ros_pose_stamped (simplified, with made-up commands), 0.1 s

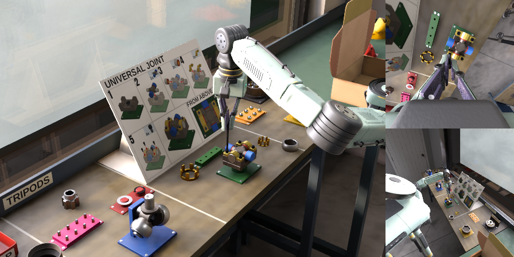R 659 74 168, 0 0 -100, -100 6 0, 4. Base. Camera 497 1368 876, 17 -86 -49, -98 -20 0
pose: {position: {x: 0.6585, y: 0.0740, z: 0.1678}, orientation: {x: -0.686, y: 0.728, z: 0.000, w: 0.002}}
gripper: {position: 0.0038}
base: {forward: 0.0000, left: 0.0000, turn_left: 0.000}

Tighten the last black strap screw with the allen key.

pose: {position: {x: 0.6574, y: 0.0748, z: 0.1678}, orientation: {x: -0.489, y: 0.872, z: -0.001, w: 0.002}}
gripper: {position: 0.0001}
